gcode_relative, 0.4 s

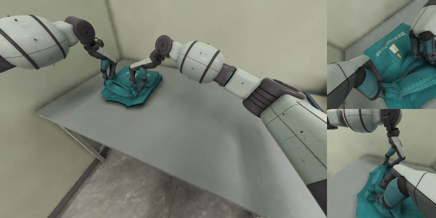R 757 172 876, -36 21 -91, 40 91 6, 5, tips 26 41 153, 28 67 155, 6 66 154. L 828 347 879, -32 12 -94, -89 29 34, 3, tips 17 -38 154, 26 -62 154, 6 -61 154. Base. Head 2 46. Camera 260 3 1223, 70 3 -72, 4 -100 0

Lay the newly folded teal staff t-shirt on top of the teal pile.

T1 G91 G1 X5.5 Y-1.6 Z-1.3 A-2.2 B-4.8 C0.3 S0.0
T2 G91 G1 X5.4 Y-1.3 Z-1.4 A-2.1 B-4.9 C0.1 S0.0
